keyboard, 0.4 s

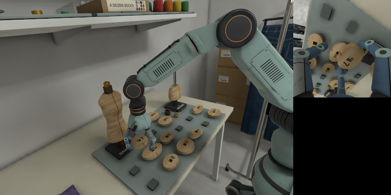R -62 437 506, 0 100 0, -72 1 70, 85, tips 0 -46 147, 47 23 147, -47 23 147. Base. Camera 569, -4 41 91, 99 10 0

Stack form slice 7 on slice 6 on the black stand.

> d35 r48 w77 i3 j3 x15
